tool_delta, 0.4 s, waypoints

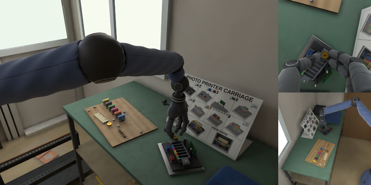R 171 650 801, 0 100 -1, 74 1 67, 26, tips 0 -25 177, 15 23 178, -15 24 178. Base. Camera 736, 0 47 88, 100 1 0

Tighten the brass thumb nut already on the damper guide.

R499501501499500403500t500500500i500500500m500499500 B500500500
